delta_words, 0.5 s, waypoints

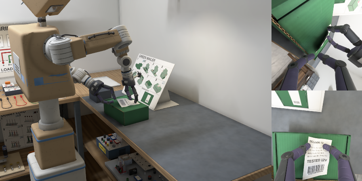R -30 563 1598, 17 98 11, 54 0 -84, 34, tips 0 -26 146, 0 25 146. L -139 547 1561, 80 51 -32, 58 -78 22, 7, tips 0 11 144, 0 -13 144. Base. Camera 659, -1 30 95, 100 2 0

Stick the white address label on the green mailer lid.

R down 5 near 1 tipaway 0 open 4t500499500i500504502 L left 5 open 7t500505501i500498502 B500500500
